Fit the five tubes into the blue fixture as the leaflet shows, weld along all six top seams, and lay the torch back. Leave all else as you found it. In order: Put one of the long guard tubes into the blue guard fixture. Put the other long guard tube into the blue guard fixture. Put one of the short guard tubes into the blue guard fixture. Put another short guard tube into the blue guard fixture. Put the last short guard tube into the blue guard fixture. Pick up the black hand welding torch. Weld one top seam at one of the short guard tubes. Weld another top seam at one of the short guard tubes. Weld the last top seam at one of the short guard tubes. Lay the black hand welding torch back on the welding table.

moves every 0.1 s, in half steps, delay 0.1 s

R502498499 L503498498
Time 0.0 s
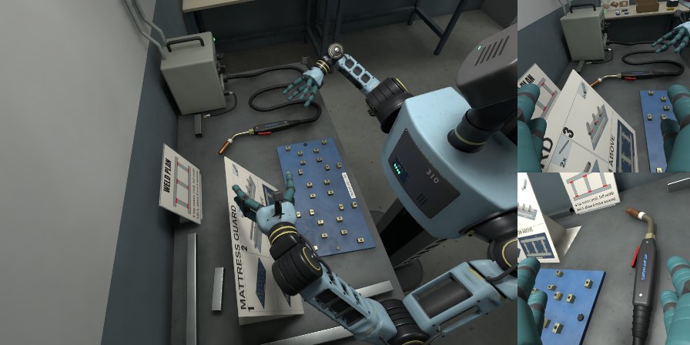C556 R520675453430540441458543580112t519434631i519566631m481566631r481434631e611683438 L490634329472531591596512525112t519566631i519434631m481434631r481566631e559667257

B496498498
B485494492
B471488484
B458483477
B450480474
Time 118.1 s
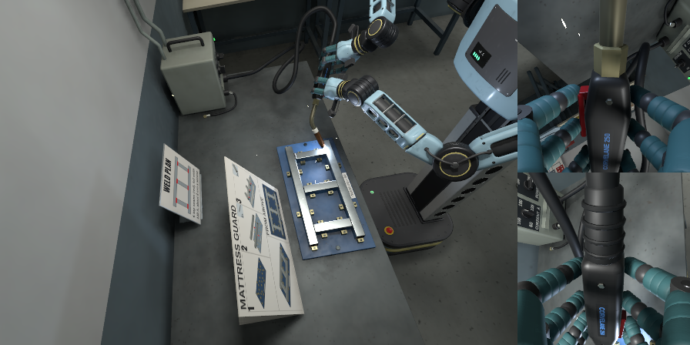C556 R547649463442571540580558514029t519478630i519524630m481522630r481477631e598583509 L542661446462554575414450493039t519527630i519472630m481471631r481527630e614647349

Ri502455474m502459478r501547461 L505496494
R505492494i502455474m502459478r501547461 L505496494
R505492494i502455474m502459478r501547461 L505496494
R505492494i502455474m502459478r501547461 L505496494
R505492494i502455474m502459478r501547461 L505496494
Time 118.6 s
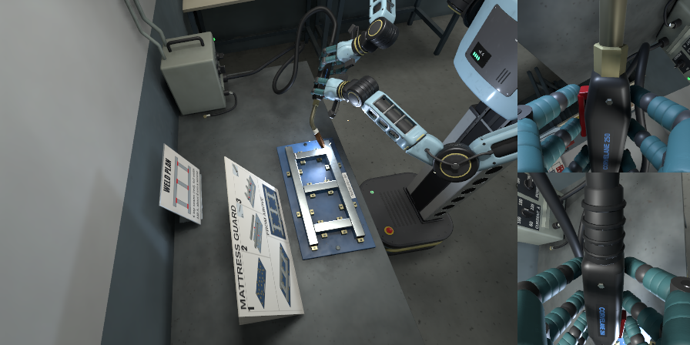C556 R547649462442571540580558514029t519478630i519524630m481522630r481477631e598583509 L542661446462555575414450493039t519527630i519472630m481471631r481527630e614647349

R505492494i502455474m502459478r501547461 L505496494
R504492492i502455474m502459479r501547462 L505498494
R504492492i502455474m502459479r501547462 L504498492
R504492492i502455474m502459479r501547461 L504496492
R505492494i502455474m502459478r501547461 L505496494t500490498i500520494
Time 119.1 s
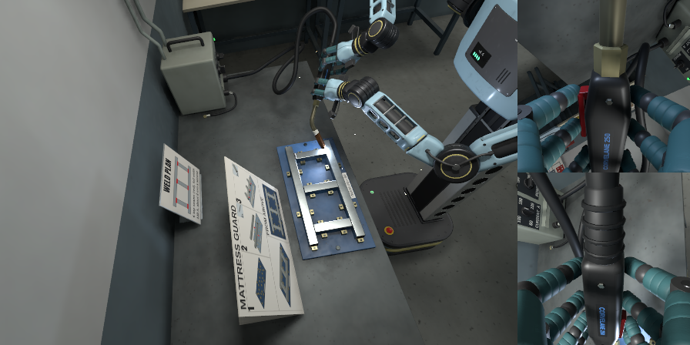C556 R547649461442571540580558514029t519478630i519524630m481522630r481477631e598583508 L542661445462554575414450493039t519527630i519472630m481471631r481527630e614647348

R505492494i502455474m502459479r501547461 L505496494
R505492494i502455474m502459479r501547462 L505496494
R505492494i502455474m502459479r501547462 L505496494
R505492494i502455474m502459479r501547462 L504496492
R504492492i502455474m502459479r501547461 L504498492
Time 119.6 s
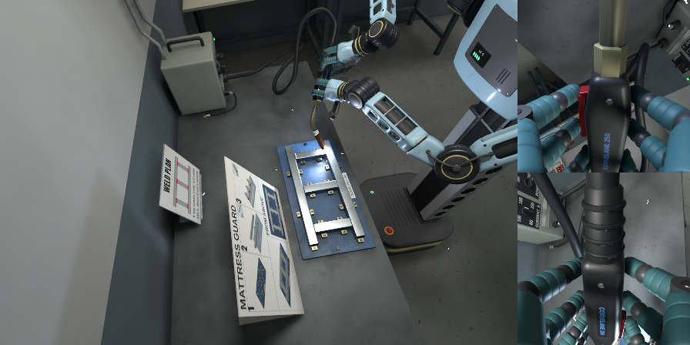C556 R547649461442571540580558514029t519478630i519524630m481522630r481477631e597583508 L542661444462555575414450493039t519528630i519472630m481471631r481527630e614647348

R504492492i502455474m502459479r501547462 L504498492
R504492492i502455474m502459479r501547462
R505492494i502455474m502459479r501547461 L505496494
R505492494i502455474m502459479r501547461 L505496494
R505492494i502455474m502459479r501547461 L505496494
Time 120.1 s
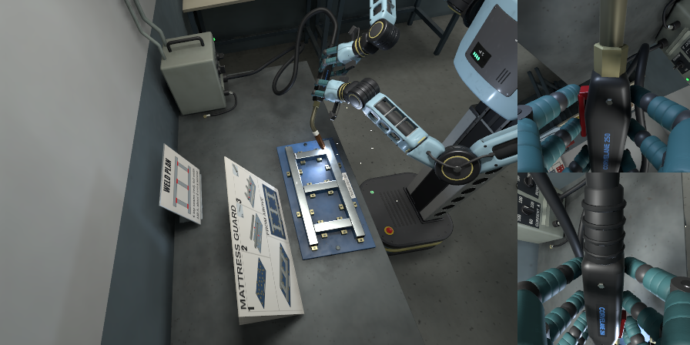C556 R547649460442571540580558514029t519478630i519524630m481522630r481477631e597583507 L542661444462555575414450493039t519528630i519472630m481471631r481527630e615647347

R504492492i502455474m502459479r501547462 L505496494
R504492492i502455474m502459479r501547462 L504496492
Ri502455474m502459479r501547462
R505492494i502455474m502459479r501547461 L505496494
R505492494i502455474m502459479r501547461 L505496494
